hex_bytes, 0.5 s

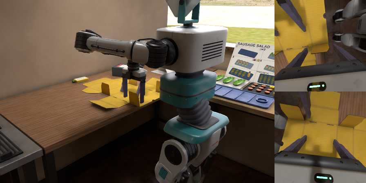R -47 531 1378, -32 88 -36, -75 0 67, 120. L -20 503 1224, 0 100 0, 74 0 -67, 115. Base. Camera 550, 0 36 93, 100 0 0

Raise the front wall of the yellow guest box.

7F780A8178008008000F78097E98057FF7F3800300800800800
